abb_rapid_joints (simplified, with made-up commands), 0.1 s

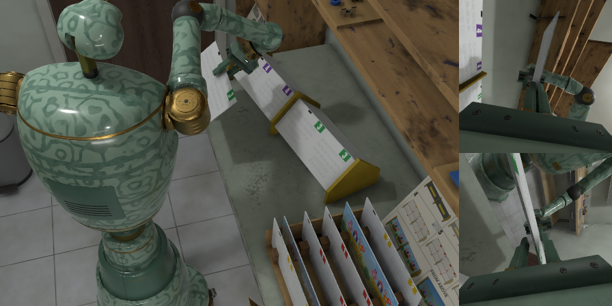R joints 113 -16 126 95 21 142 36, 416 -252 240, -21 74 -64, -23 60 77, 28. L joints 37 -3 -74 54 -135 -70 -60, 433 -167 184, 29 -71 64, -23 59 77, 2. Torso joints 423. Base. Camera -908 -519 1357, 66 12 -74, 16 -99 -2
T_ROB_R: MoveAbsJ [112.9,-15.6,125.5,94.6,20.5,142.5,36.3], v10, fine, tool0;
T_ROB_R: g_MoveTo 28.0;
T_ROB_L: MoveAbsJ [37.3,-2.8,-73.9,54.0,-135.4,-70.3,-60.0], v10, fine, tool0;
T_ROB_L: g_MoveTo 2.0;
Set_torso [422.7];
Set_base [0.0,0.0,0.0];

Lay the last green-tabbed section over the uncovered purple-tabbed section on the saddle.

T_ROB_R: MoveAbsJ [113.0,-15.5,125.5,94.6,20.4,142.5,36.4], v10, fine, tool0;
T_ROB_R: g_MoveTo 5.9;
T_ROB_L: MoveAbsJ [37.3,-2.9,-73.9,53.9,-135.4,-70.3,-60.0], v10, fine, tool0;
T_ROB_L: g_MoveTo 0.0;
Set_base [0.1,0.0,0.0];
